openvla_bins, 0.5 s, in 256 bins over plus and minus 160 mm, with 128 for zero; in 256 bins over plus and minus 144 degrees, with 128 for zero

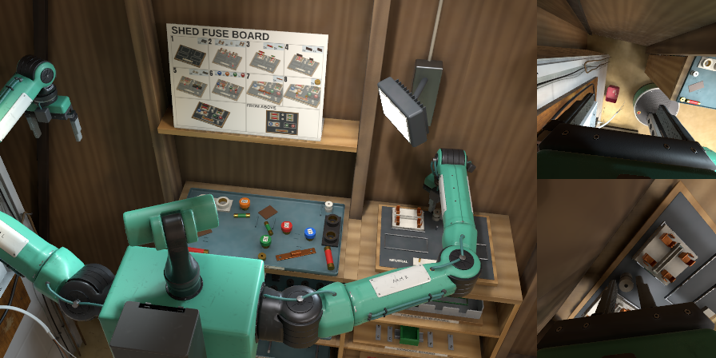R 517 99 1810, 2 72 69, 65 52 -56, 33. L -588 -124 1652, 2 72 69, 99 9 -12, 110. Base. Camera 1387, -2 -72 -69

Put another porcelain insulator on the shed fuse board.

47 135 101 130 132 134 83 128 128 128 128 128 128 255 128 128 128
